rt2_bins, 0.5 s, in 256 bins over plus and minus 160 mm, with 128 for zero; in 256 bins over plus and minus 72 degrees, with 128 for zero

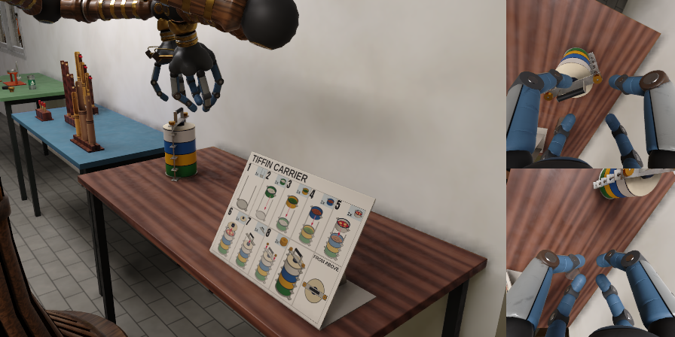R 533 -211 304, 29 3 -96, 85 -47 25, 34, tips 0 -27 179, 27 0 179, 0 26 178, -26 1 178. L 689 35 282, 8 -14 -99, 63 77 -6, 90, tips 0 55 179, 55 0 179, 0 -55 179, -55 0 179. Base. Camera -442 -1136 581, 75 57 -34, 60 -80 0

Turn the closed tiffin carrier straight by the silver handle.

0 128 128 128 128 128 128 211 128 128 128 128 128 128 128 128 128 128 128 128 118 123 131 119 120 115 137 128 128 128 128 128 128 128 128 128 128 128 128 128 128 128
